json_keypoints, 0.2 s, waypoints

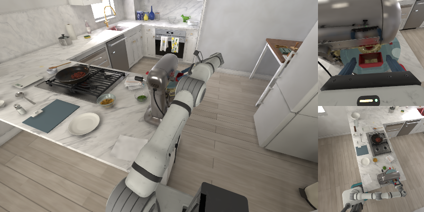R 86 -728 284, 82 -4 -58, -5 -100 0, 90. Base. Head -70 42. Camera -47 71 731, 25 -70 -67, -94 -34 0
{"arm": {"points": [-12.4, -723.1, 353.7, 88.1, -672.6, 284.3, 82.9, -782.9, 284.4]}, "base": [0.0, 0.0, 0.000], "head": [-1.223, 0.734]}

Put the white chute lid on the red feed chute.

{"arm": {"points": [-60.6, -712.3, 368.4, 41.4, -686.6, 299.1, 31.9, -762.4, 299.2]}, "head": [-1.220, 0.734]}
